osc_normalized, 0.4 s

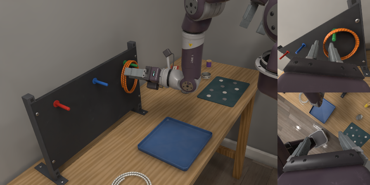R 344 -30 408, 6 43 -90, 94 -33 -9, 94. L 559 331 262, 78 63 1, 49 -60 -64, 35. Camera -236 680 691, 78 -37 -51, -47 -88 -8

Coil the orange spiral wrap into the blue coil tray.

[0.001, 0.003, 0.000, 0.000, 0.000, 0.000, -1.00, 0.127, 0.107, 0.003, -0.002, 0.003, -0.009, 0.32]
